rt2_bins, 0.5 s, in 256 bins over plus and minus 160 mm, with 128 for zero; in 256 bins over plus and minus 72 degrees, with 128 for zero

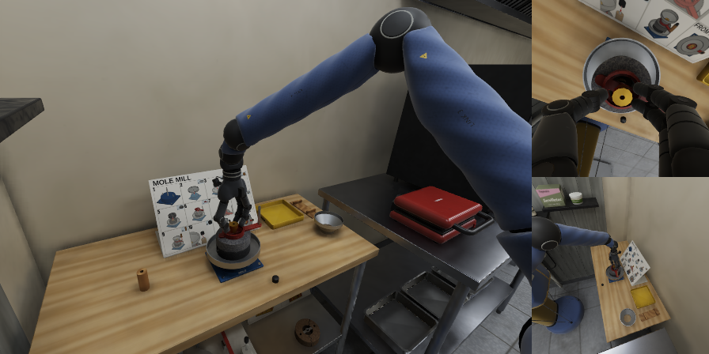R 830 -11 169, 0 -1 -100, 37 -93 1, 40, tips 0 -32 177, 15 30 178, -15 31 178. Base. Camera 146 287 666, 78 -49 -39, -51 -86 5

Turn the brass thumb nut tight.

0 127 127 128 128 128 190 187 128 128 128 128 128 128 128 128 128 128 128 128
